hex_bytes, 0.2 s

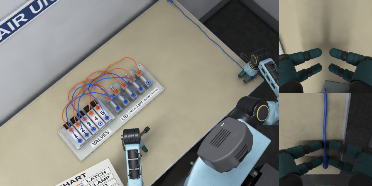R 484 1711 683, -1 100 1, 76 1 66, 12, tips 19 -15 109, 19 14 109, -19 13 108, -19 -14 108. L -94 1659 309, 1 100 1, 66 0 -75, 13, tips 19 15 109, 19 -14 109, -19 -15 109, -19 14 109. Base. Camera 1703, -4 94 33, 100 4 0

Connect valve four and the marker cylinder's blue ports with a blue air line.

800800800800800800E4C80081E8018007DE8038007DB80C80081A802800800800800800800E2A800800800800800800800800800800800800800800800
